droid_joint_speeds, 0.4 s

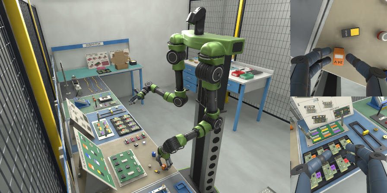R joints 55 -14 119 64 -95 39, 439 -429 1073, 80 -18 -57, -23 -97 0, 30, tips 0 -24 145, 12 23 146, -12 23 146. L joints 15 -19 109 38 -80 103, 363 232 894, -1 1 -100, 53 -85 -2, 30, tips 0 24 146, 12 -23 146, -12 -23 146. Torso joints 780. Base. Camera 701 1094 1866, -23 -87 -43, -96 28 -5

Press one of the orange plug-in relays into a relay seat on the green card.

[0.00, 0.00, 0.00, 0.00, 0.00, 0.00, 0.76, 0.000, 0.000, 0.000, 0.000, 0.000, 0.000, 0.000, 0.000, 0.000, 0.01, 0.00, -0.01, 0.00, 0.00, -0.01, 0.84, 0.000, -0.015, 0.000, 0.000, 0.011, 0.000, 0.000, 0.011, 0.000, 0.000, 0.000, 0.000, 0.000]
